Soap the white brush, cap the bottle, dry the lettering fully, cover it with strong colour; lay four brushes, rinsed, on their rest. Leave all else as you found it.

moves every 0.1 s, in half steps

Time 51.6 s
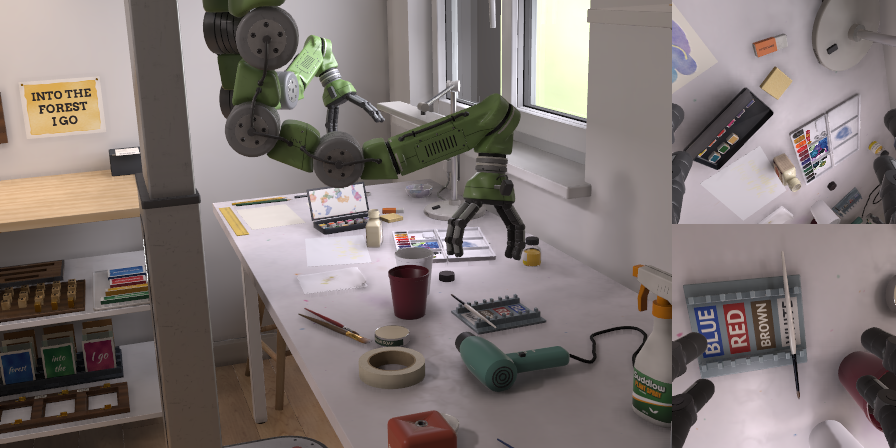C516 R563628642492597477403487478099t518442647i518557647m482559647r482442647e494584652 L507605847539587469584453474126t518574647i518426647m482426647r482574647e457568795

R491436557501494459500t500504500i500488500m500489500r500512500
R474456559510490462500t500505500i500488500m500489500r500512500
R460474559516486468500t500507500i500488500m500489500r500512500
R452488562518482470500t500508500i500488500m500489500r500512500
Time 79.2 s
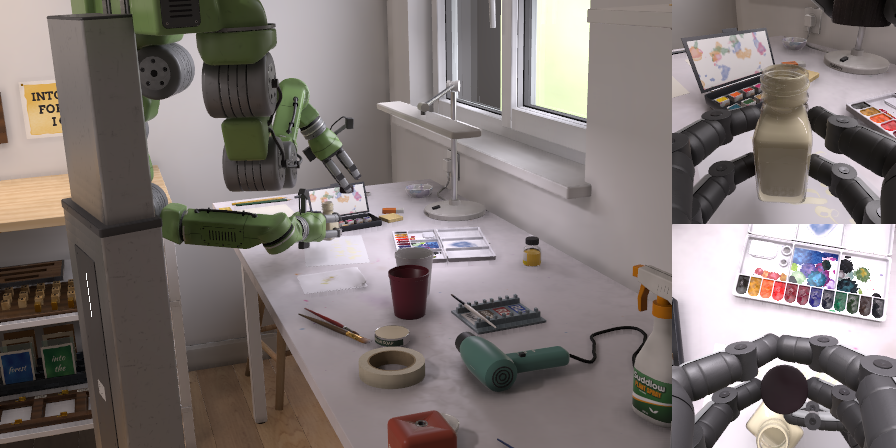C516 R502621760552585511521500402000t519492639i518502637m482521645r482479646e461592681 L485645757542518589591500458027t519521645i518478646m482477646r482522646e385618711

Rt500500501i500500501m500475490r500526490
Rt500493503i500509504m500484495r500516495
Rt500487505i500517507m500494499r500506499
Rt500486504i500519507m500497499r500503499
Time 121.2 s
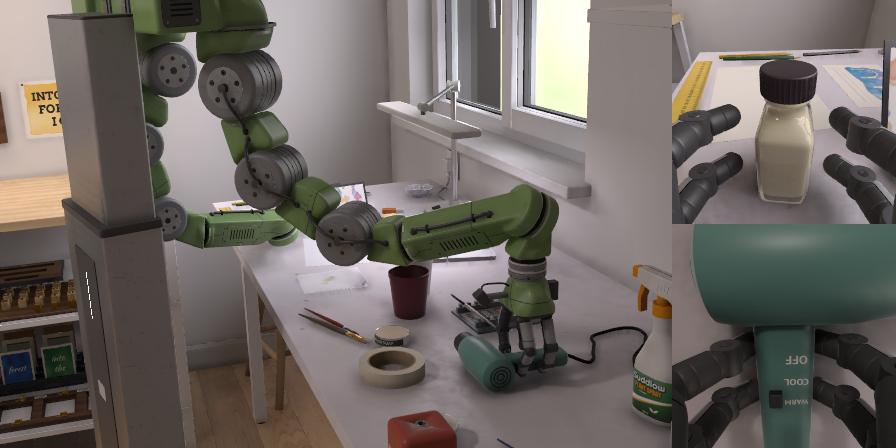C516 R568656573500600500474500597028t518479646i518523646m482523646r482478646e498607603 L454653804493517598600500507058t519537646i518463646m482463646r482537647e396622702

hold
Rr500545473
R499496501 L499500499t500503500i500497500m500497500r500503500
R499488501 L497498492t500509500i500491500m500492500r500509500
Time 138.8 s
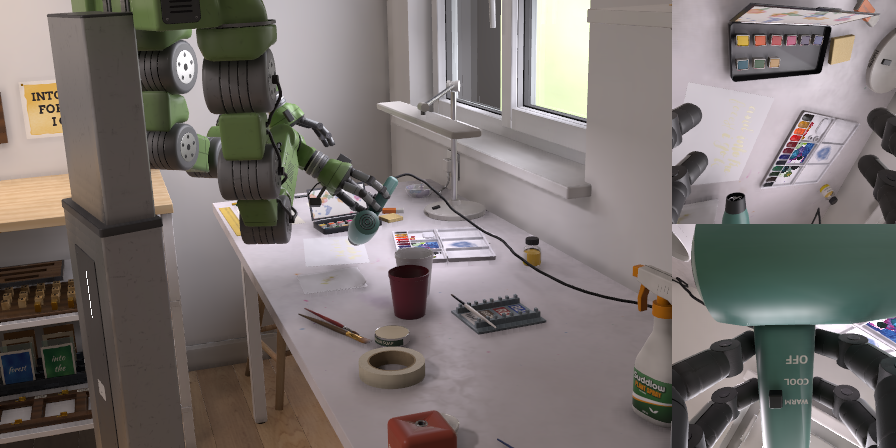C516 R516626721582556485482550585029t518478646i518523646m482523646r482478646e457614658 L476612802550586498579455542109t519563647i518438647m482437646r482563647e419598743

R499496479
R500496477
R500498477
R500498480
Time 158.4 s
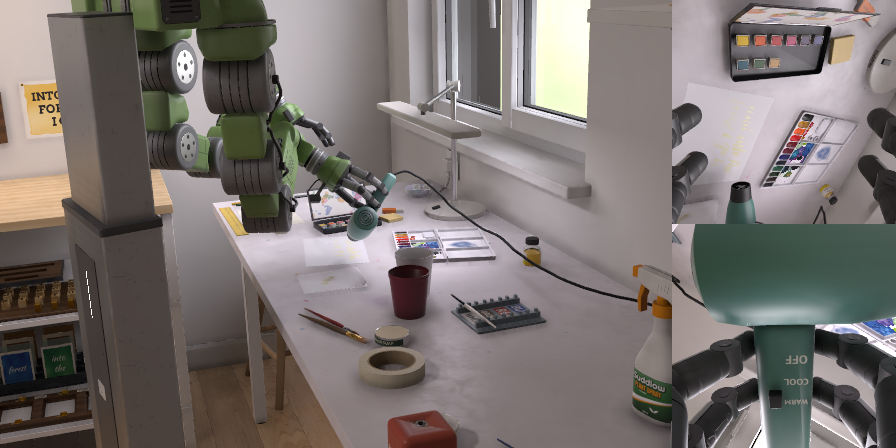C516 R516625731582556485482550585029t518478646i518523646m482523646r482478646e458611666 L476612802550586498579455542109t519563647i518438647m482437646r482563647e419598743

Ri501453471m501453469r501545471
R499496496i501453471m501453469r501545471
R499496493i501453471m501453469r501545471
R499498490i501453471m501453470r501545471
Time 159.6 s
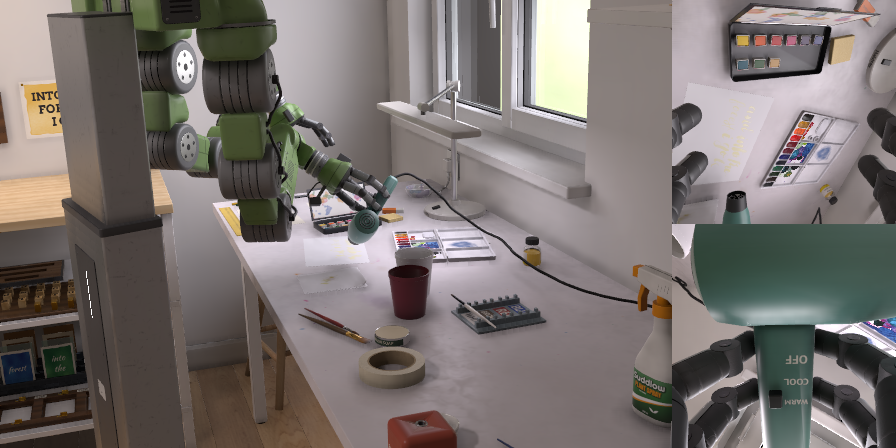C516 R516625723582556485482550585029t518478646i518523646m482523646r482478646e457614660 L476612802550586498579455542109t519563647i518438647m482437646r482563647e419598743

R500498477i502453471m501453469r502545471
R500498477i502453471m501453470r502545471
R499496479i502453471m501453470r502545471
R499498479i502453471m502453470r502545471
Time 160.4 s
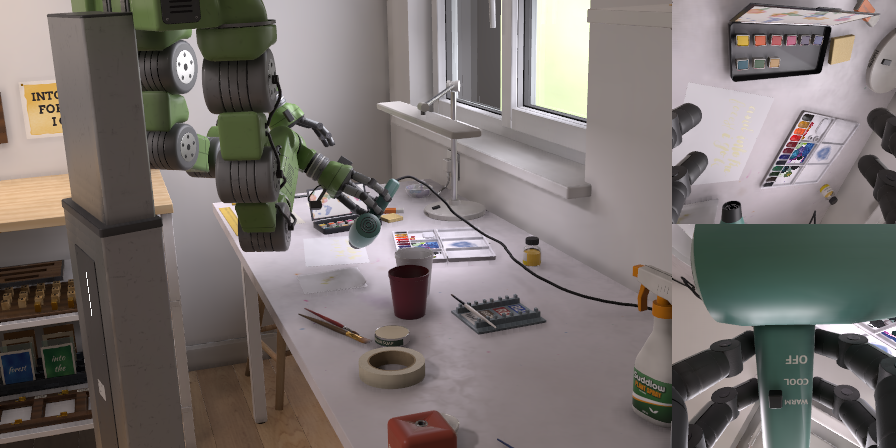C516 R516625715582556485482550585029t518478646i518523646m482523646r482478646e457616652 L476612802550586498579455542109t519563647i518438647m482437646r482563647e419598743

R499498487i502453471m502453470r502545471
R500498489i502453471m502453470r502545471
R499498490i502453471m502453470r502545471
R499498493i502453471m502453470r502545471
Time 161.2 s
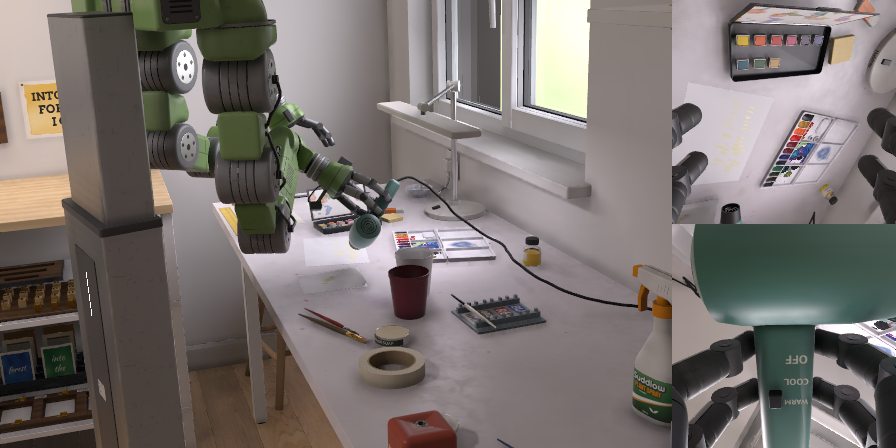C516 R516625714582556485482550585029t518478646i518523646m482523646r482478646e457617651 L476612802550586498579455542109t519563647i518438647m482437646r482563647e419598743

R499498507i502453471m502453470r502545471
R497498508i502453471m502453470r502545471
R497498511i502453471m502453470r502545471
R497496514i502453471m502453470r502545471
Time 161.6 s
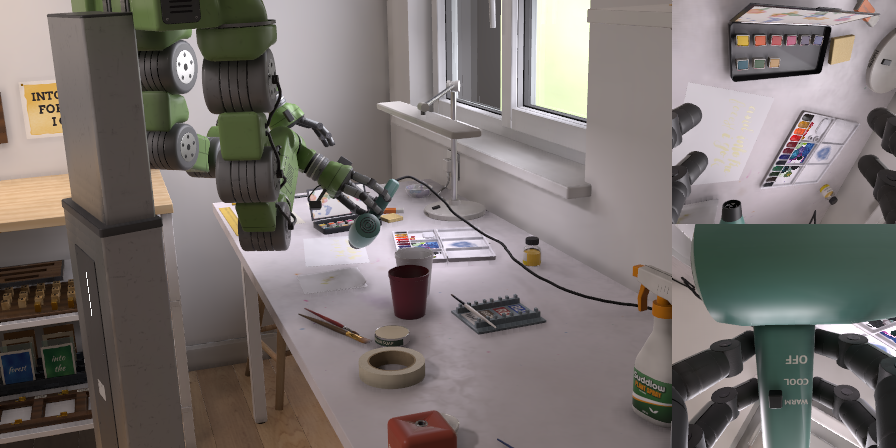C516 R516626716582556484482550585029t518478646i518523646m482523646r482478646e457616653 L476612802550586498579455542109t519563647i518438647m482437646r482563647e419598743

R499496516i502453471m502453470r502545471
R499496516i502453471m502453470r502545471
R497498517i502453471m502453470r502545471
R497498517t499531486i502453471m502453470r502545471
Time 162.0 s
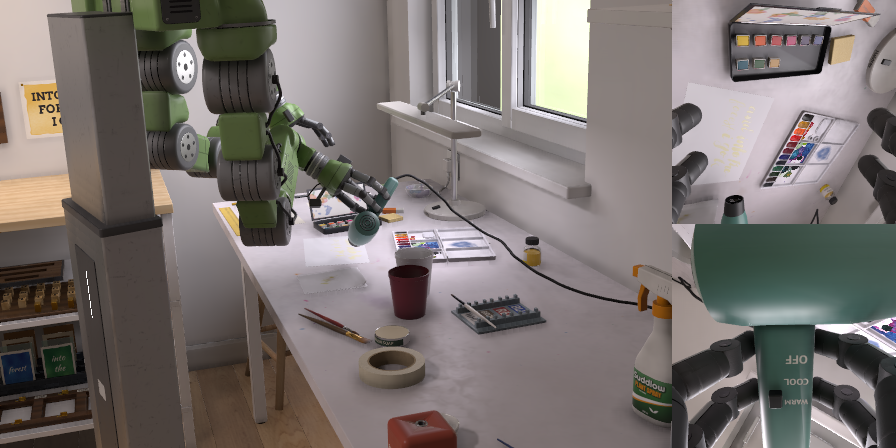C516 R516626721582556484482550585029t518478646i518523646m482523646r482478646e457615657 L476612802550586498579455542109t519563647i518438647m482437646r482563647e419598743

R497496517i502453471m502453470r502545471
R497496517i502453471m502453470r502545471
R499496518t500532485i502453471m502453469r502545471
R497498517i502453471m502453469r502545471
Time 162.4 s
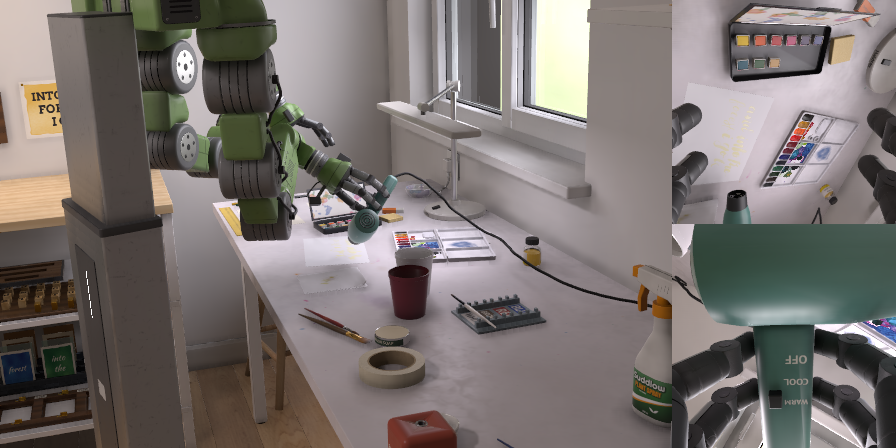C516 R516625725582555484482550585029t518478646i518523646m482523646r482478646e457613661 L476612802550586498579455542109t519563647i518438647m482437646r482563647e419598743

R499498516i502453471m502453469r502545471
R497498514i502453471m502453469r502545471
R499496513i502453471m502453469r502545471
R497496511i502453471m502453469r502545471
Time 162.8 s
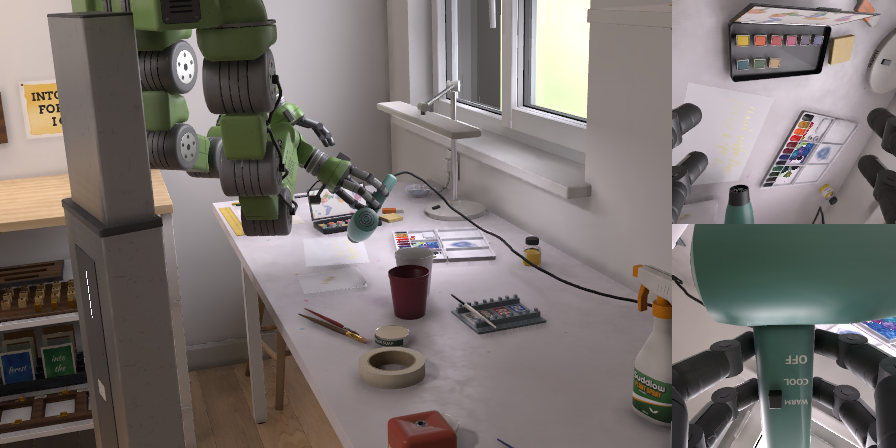C516 R516626729582556484482550585029t518478646i518523646m482523646r482478646e458612664 L476612802550586498579455542109t519563647i518438647m482437646r482563647e419598743

R497496508i502453471m502453469r502545471
R497498506i502453471m501453469r502545471
R499498504i502453471m501453469r502545471
Ri502453471m501453469r502545471
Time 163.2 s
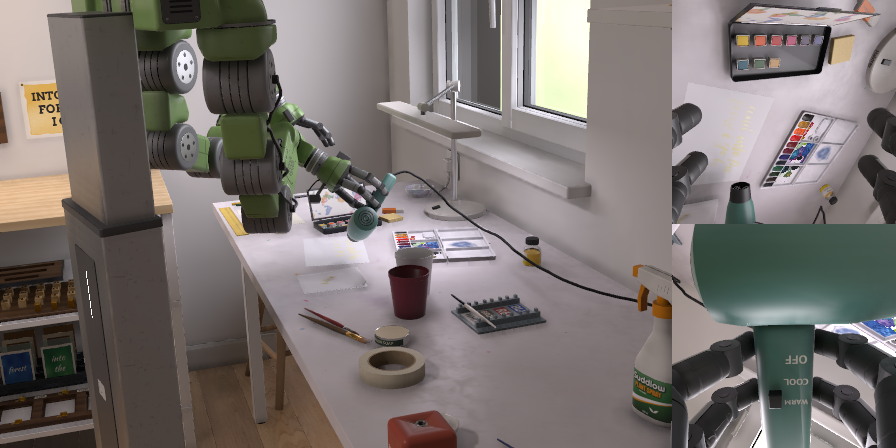C516 R515626730582556485482550585029t518478646i518523646m482523646r482478646e458611666 L476612802550586498579455542109t519563647i518438647m482437646r482563647e419598743

Ri501453471m501453469r501545471
R499496499i501453471m501453469r501545471
Ri501453471m501453469r501545471
Ri501453471m501453469r501545471
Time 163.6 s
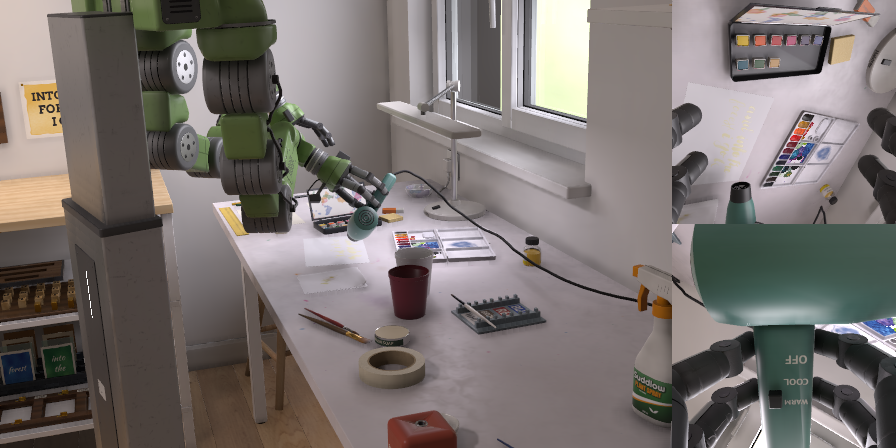C516 R516625731582556485482550585029t518478646i518523646m482523646r482478646e458611666 L476612802550586498579455542109t519563647i518438647m482437646r482563647e419598743

Ri501453471m501453469r501545471
Ri501453471m501453469r501545471
R499498496i501453471m501453469r501545471
R499498493i501453471m501453469r501545471
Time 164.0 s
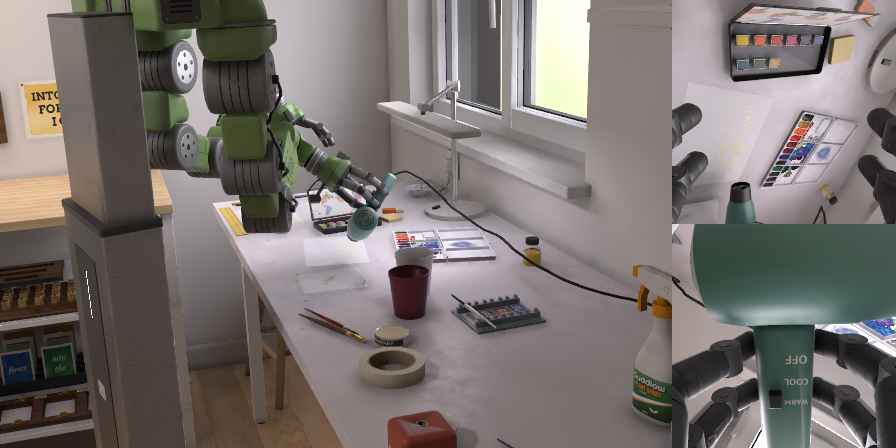C516 R516626730582556485482550585029t518478646i518523646m482523646r482478646e458611666 L476612802550586498579455542109t519563647i518438647m482437646r482563647e419598743

R499496490i501453471m501453470r501545471
R499496487i501453471m501453470r501545471
R500498486i501453471m501453469r501545471
R499498484i501453471m501453469r501545471
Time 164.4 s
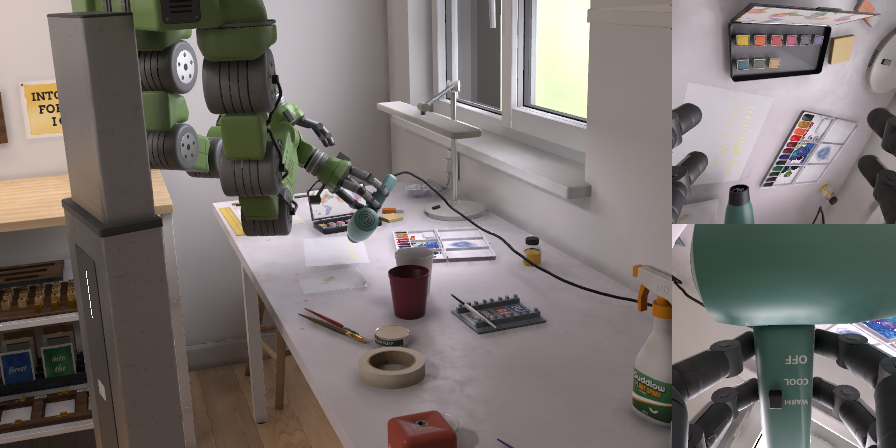C516 R516626728582556485482550585029t518478646i518523646m482523646r482478646e458612664 L476612802550586498579455542109t519563647i518438647m482437646r482563647e419598743

R500496483i501453471m501453469r501545471
R500496480i501453471m501453470r501545471
R499498479i501453471m501453470r501545471
R499498479i501453471m501453470r501545471
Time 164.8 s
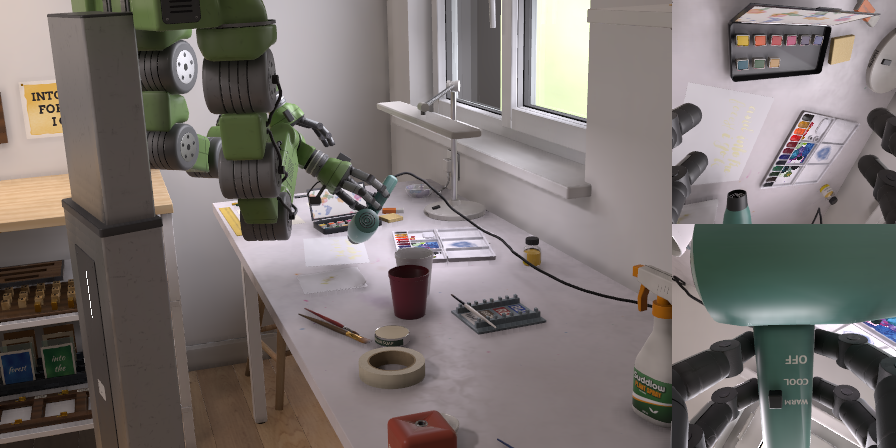C516 R516625724582556485482550585029t518478646i518523646m482523646r482478646e457613661 L476612802550586498579455542109t519563647i518438647m482437646r482563647e419598743

R500498477i501453471m501453469r501545471
R500496477i501453471m501453469r501545471
R500498477
R499496479
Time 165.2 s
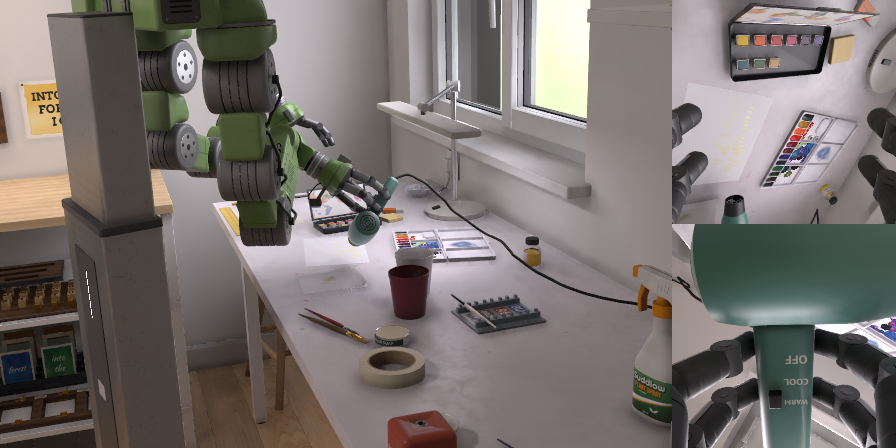C516 R516625720582556485482550585029t518478646i518523646m482523646r482478646e457615657 L476612802550586498579455542109t519563647i518438647m482437646r482563647e419598743

R499498479
R500498480
R500498480
R499496482
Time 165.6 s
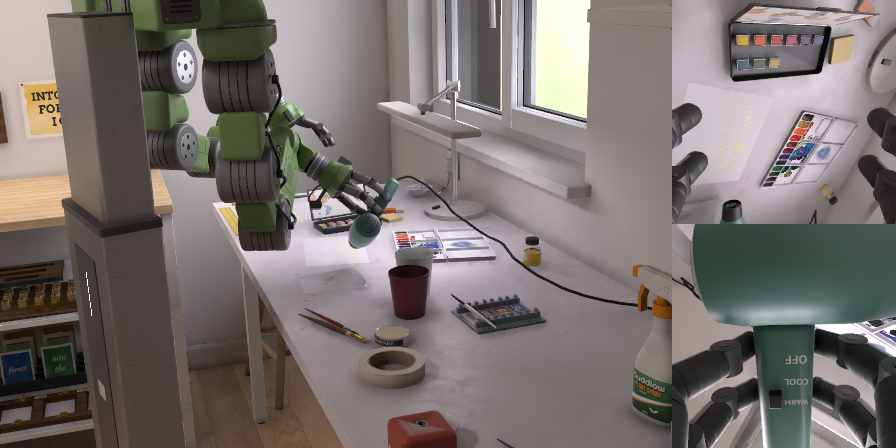C516 R516625716582556485482550585029t518478646i518523646m482523646r482478646e457616653 L476612802550586498579455542109t519563647i518438647m482437646r482563647e419598743

R499496484
R499498487
R500498489
R499498490
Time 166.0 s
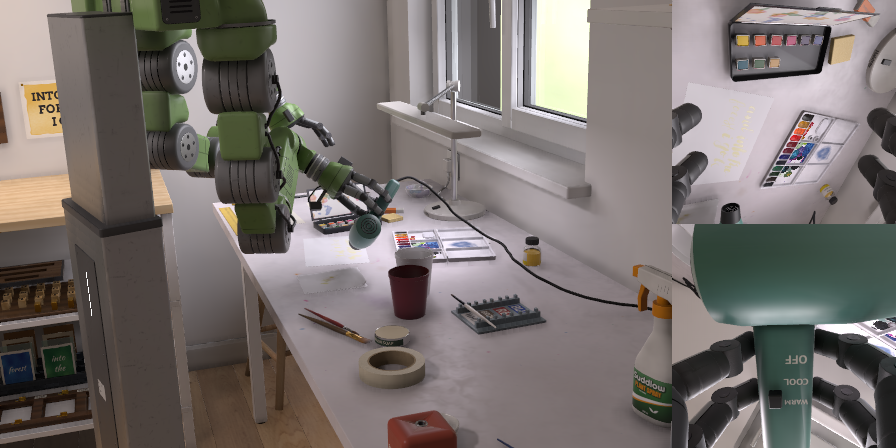C516 R516625713582556485482550585029t518478646i518523646m482523646r482478646e457617651 L476612802550586498579455542109t519563647i518438647m482437646r482563647e419598743

R499498493
hold
R499498499
R497498503
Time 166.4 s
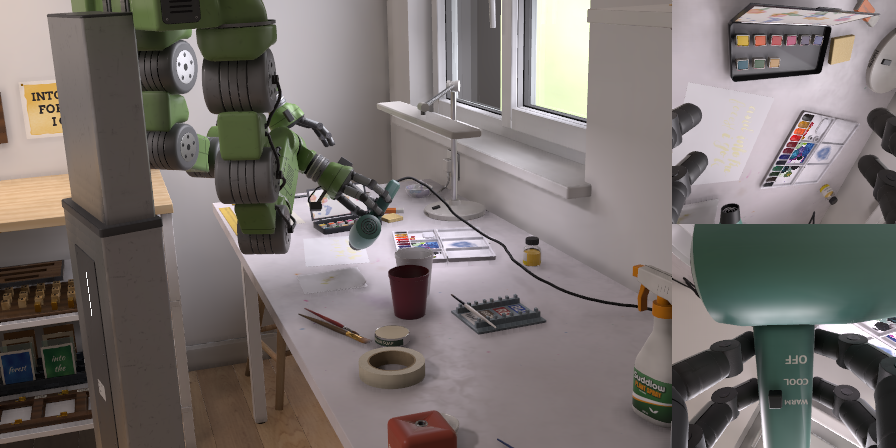C516 R516626713582556485482550585029t518478646i518523646m482523646r482478646e457617650 L476612802550586498579455542109t519563647i518438647m482437646r482563647e419598743

R497496506
R499496507
R499498510
R497498511
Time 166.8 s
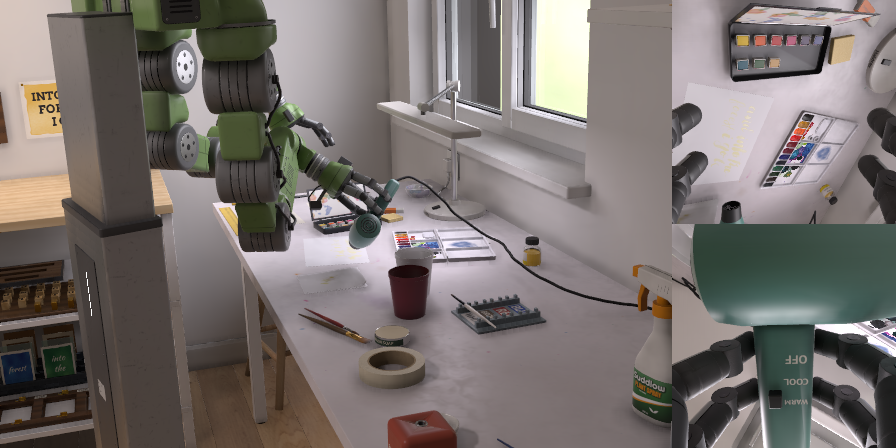C516 R516626716582556485482550585029t518478646i518523646m482523646r482478646e457616652 L476612802550586498579455542109t519563647i518438647m482437646r482563647e419598743

R499496513
R497496514
R497496517
R497498517
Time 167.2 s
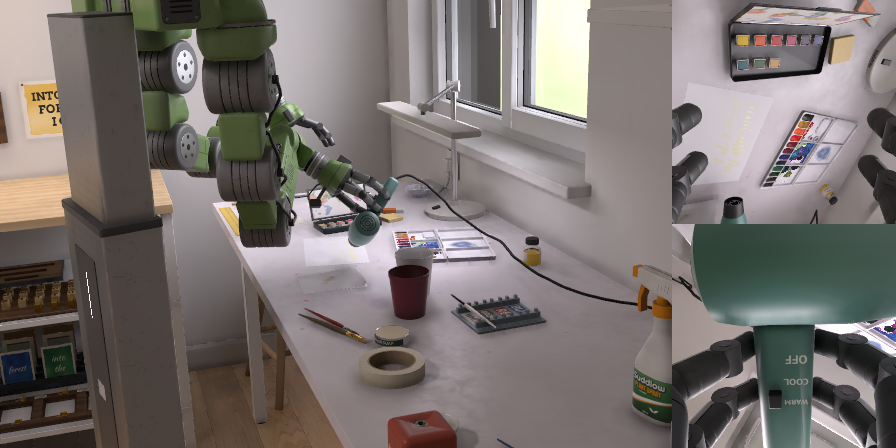C516 R516625719582556484482550585029t518478646i518523646m482523646r482478646e457615656 L476612802550586498579455542109t519563647i518438647m482437646r482563647e419598743

R497498517
R499496518
R499496518
R497496517
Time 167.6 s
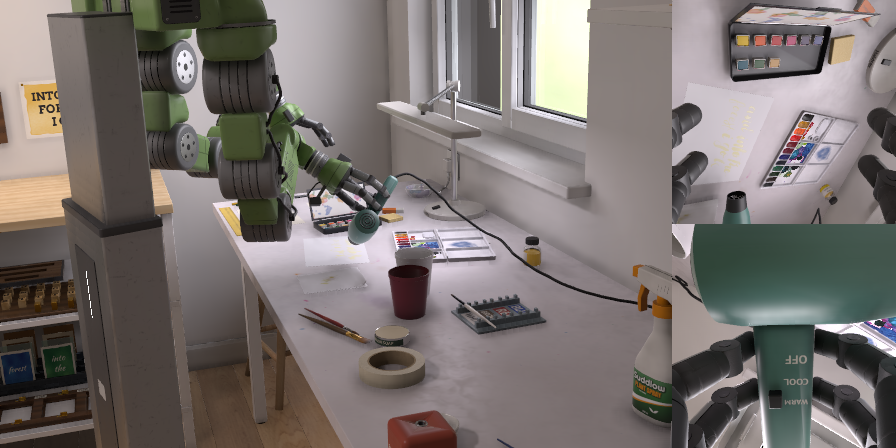C516 R516625724582555484482550584029t518478646i518523646m482523646r482478646e457614660 L476612802550586498579455542109t519563647i518438647m482437646r482563647e419598743

R497498517
R499498516
R497498514
R496496513
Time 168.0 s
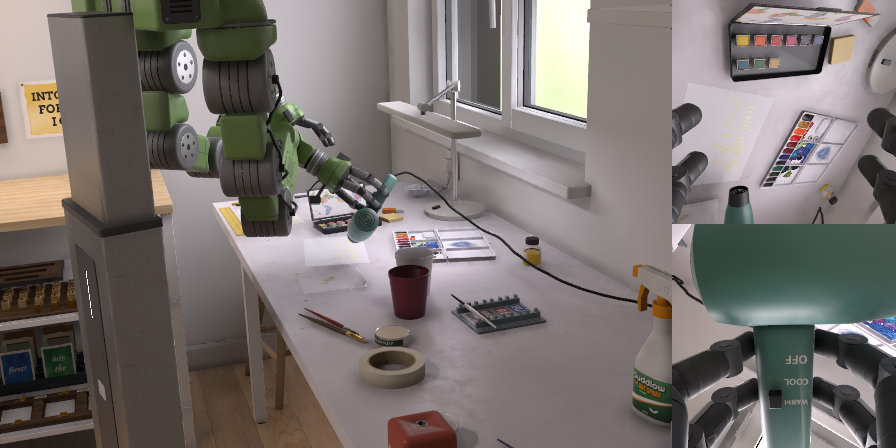C516 R516626728582555484482550584029t518478646i518523646m482523646r482478646e458612663 L476612802550586498579455542109t519563647i518438647m482437646r482563647e419598743

R497496511
R499496510
R499498507
hold
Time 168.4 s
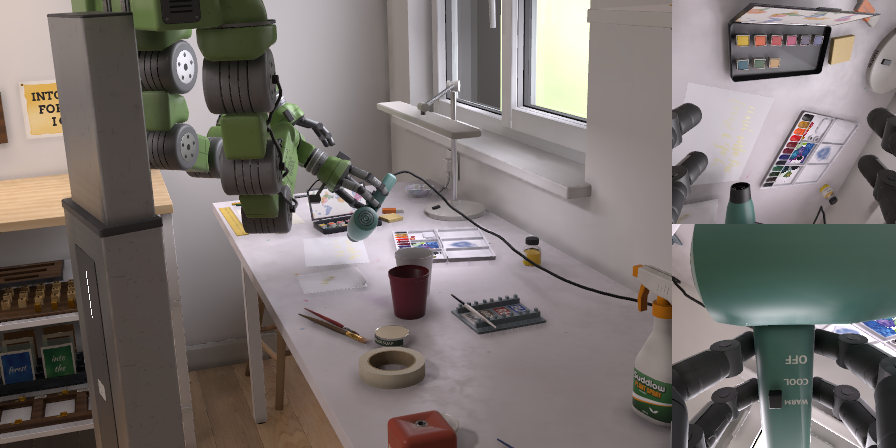C516 R516626730582556484482550585029t518478646i518523646m482523646r482478646e458611665 L476612802550586498579455542109t519563647i518438647m482437646r482563647e419598743

R499496501
hold
hold
hold
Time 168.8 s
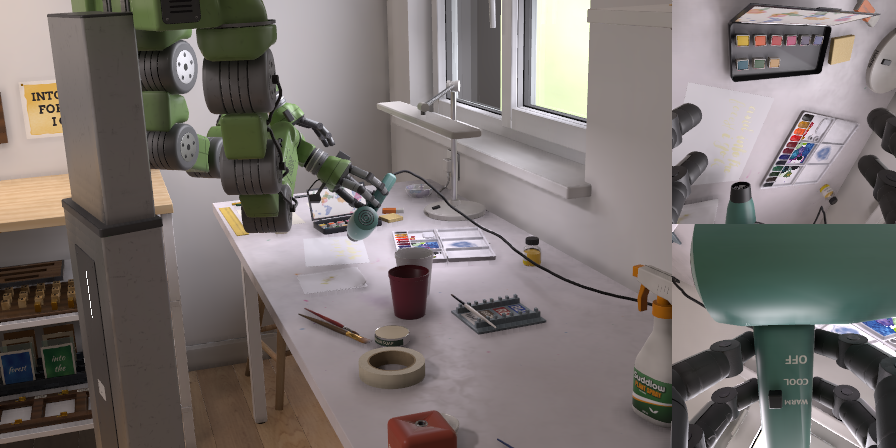C516 R516625731582556485482550585029t518478646i518523646m482523646r482478646e458611666 L476612802550586498579455542109t519563647i518438647m482437646r482563647e419598743

hold
R499498496
hold
R499496493
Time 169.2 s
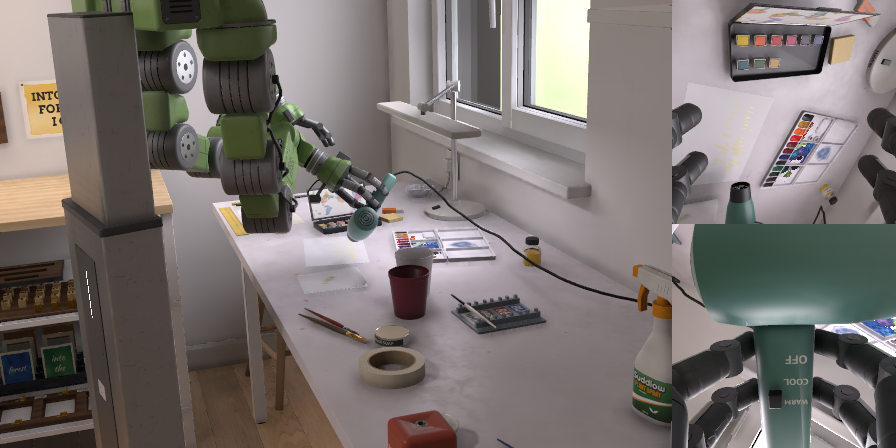C516 R516626730582556485482550585029t518478646i518523646m482523646r482478646e458611666 L476612802550586498579455542109t519563647i518438647m482437646r482563647e419598743

R499496490
R499496487
R499496484
R500498483
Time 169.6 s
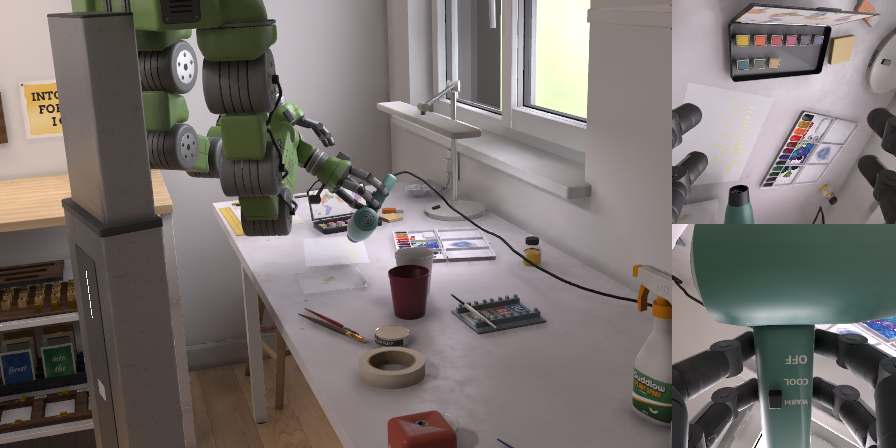C516 R516625728582556485482550585029t518478646i518523646m482523646r482478646e458612664 L476612802550586498579455542109t519563647i518438647m482437646r482563647e419598743

R501498482
R500498480
R499498479
R499496479
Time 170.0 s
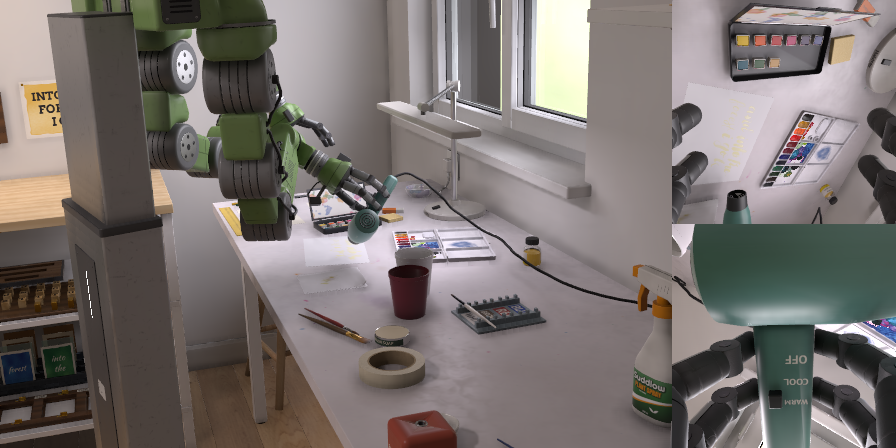C516 R516625724582556485482550585029t518478646i518523646m482523646r482478646e457613660 L476612802550586498579455542109t519563647i518438647m482437646r482563647e419598743

R500498477
R500496477
R499498476
R499496479
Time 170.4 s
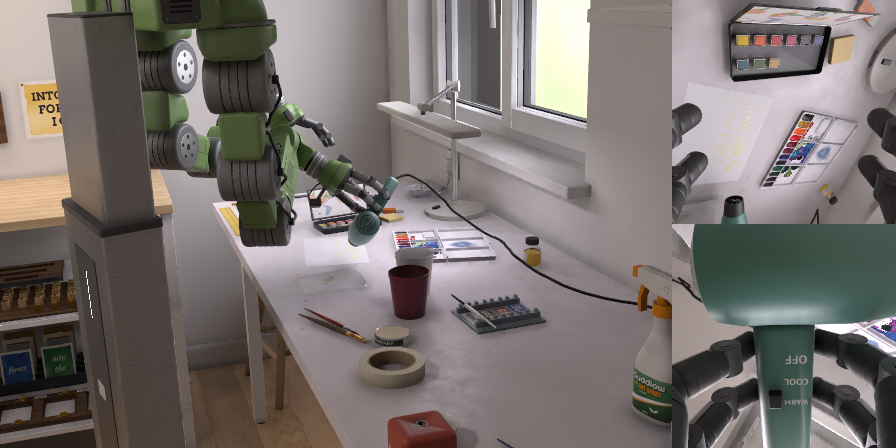C516 R516626719582556485482550585029t518478646i518523646m482523646r482478646e457615656 L476612802550586498579455542109t519563647i518438647m482437646r482563647e419598743

R499498479
R500498480
R500498480
R500496483
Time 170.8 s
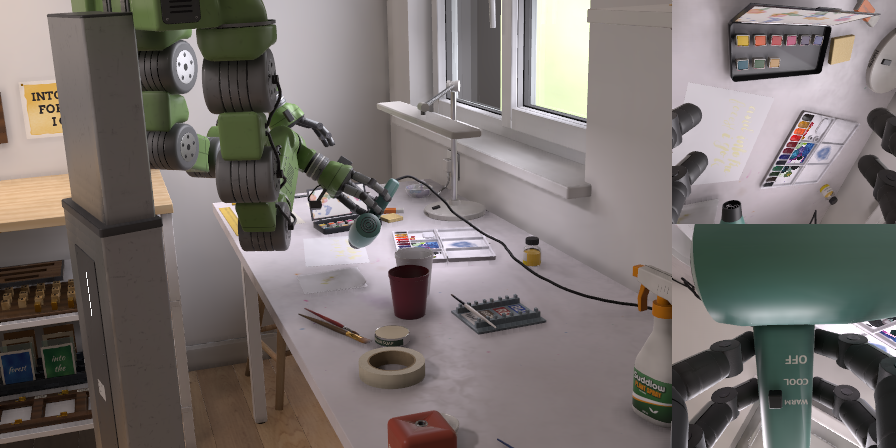C516 R516625715582556485482550585029t518478646i518523646m482523645r482478646e457616653 L476612802550586498579455542109t519563647i518438647m482437646r482563647e419598743

R499498484
R499498487
R499496490
R499496493
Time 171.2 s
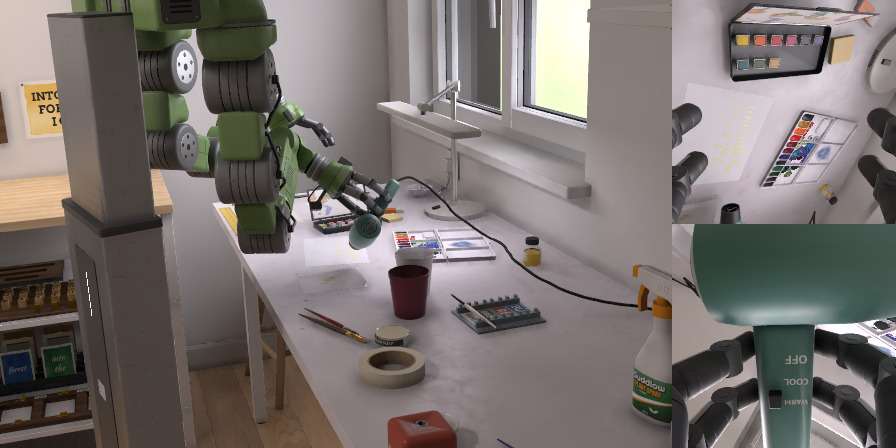C516 R516625713582556485482550585029t518478646i518523646m482523645r482478646e457617651 L476612802550586498579455542109t519563647i518438647m482437646r482563647e419598743

R500498494
hold
R497498500
R497498503
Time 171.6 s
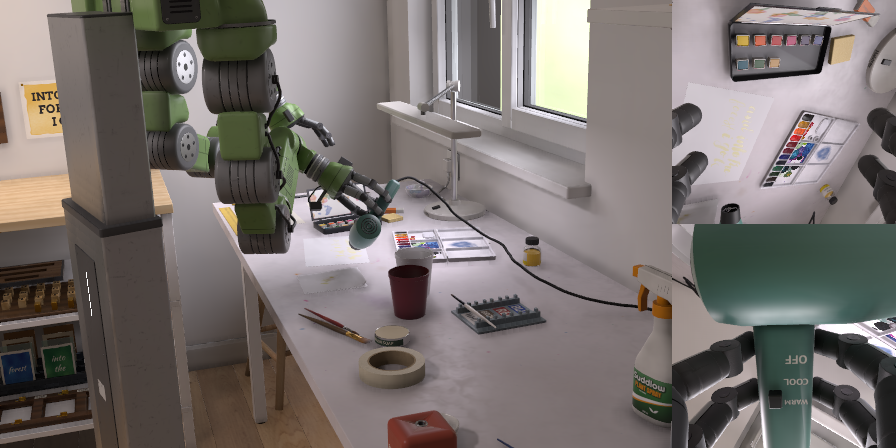C516 R516625713582556485482550585029t518478646i518523646m482523645r482478646e457617651 L476612802550586498579455542109t519563647i518438647m482437646r482563647e419598743

R497498506
R499498507
R499496510
R499496513
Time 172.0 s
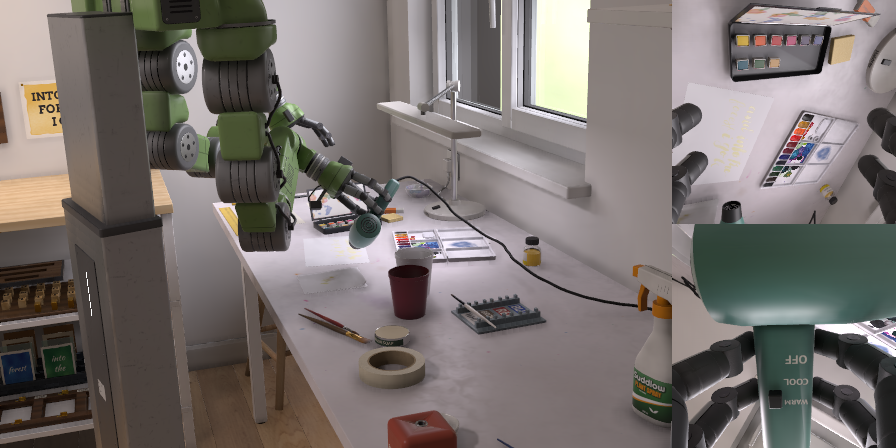C516 R516625716582556485482550585029t518478646i518523646m482523645r482478646e457616653 L476612802550586498579455542109t519563647i518438647m482437646r482563647e419598743

R497496514
R497498514
R497498517
R497496517
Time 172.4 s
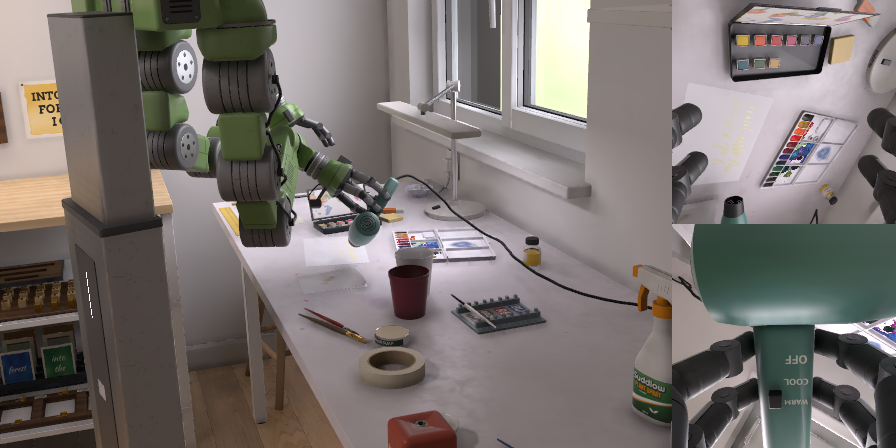C516 R516626720582556484482550585029t518478646i518523646m482523645r482478646e457615656 L476612802550586498579455542109t519563647i518438647m482437646r482563647e419598743

R497496517
R497496517
R499498518
R499496518
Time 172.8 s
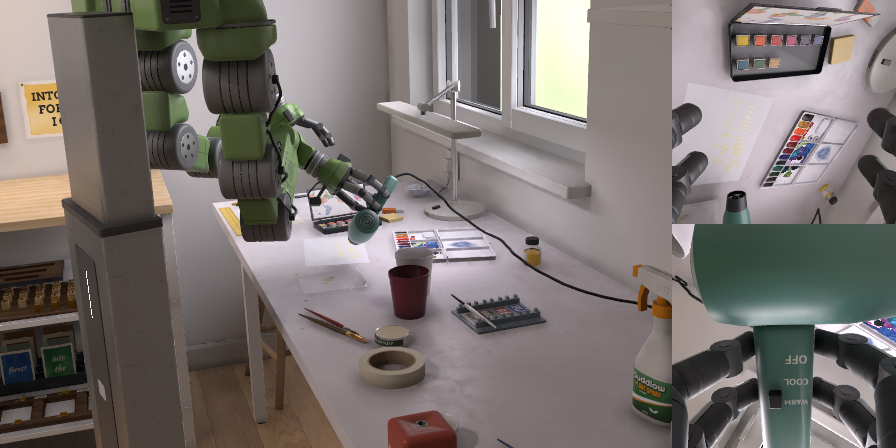C516 R516626724582555484482550584029t518478646i518523646m482523645r482478646e457614660 L476612802550586498579455542109t519563647i518438647m482437646r482563647e419598743

R497496517
R496498516
R497498514
R497498511
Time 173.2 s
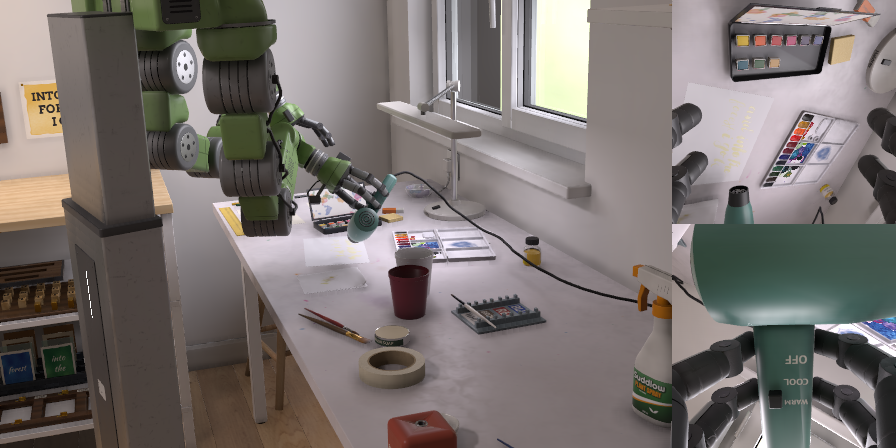C516 R516626728582555484482550584029t518478646i518523646m482523646r482478646e458612663 L476612802550586498579455542109t519563647i518438647m482437646r482563647e419598743

R499496510
R499496507
R497498506
R499498504
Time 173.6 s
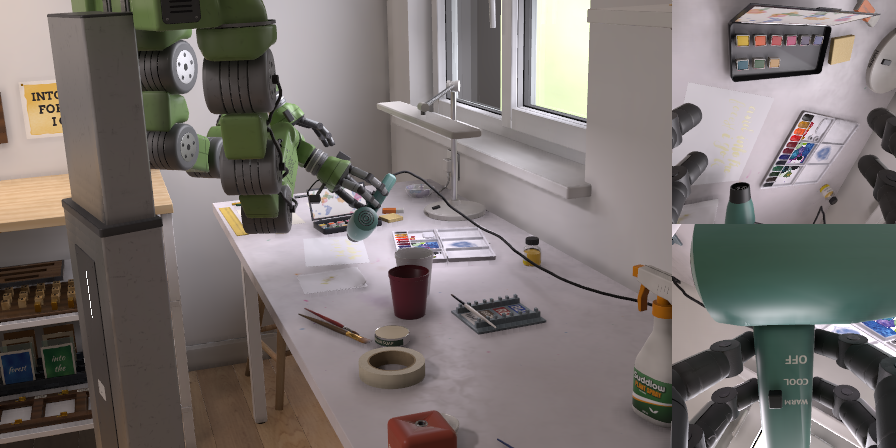C516 R515626730582556484482550585029t518478646i518523646m482523646r482478646e458611665 L476612802550586498579455542109t519563647i518438647m482437646r482563647e419598743

R499496501
hold
hold
hold
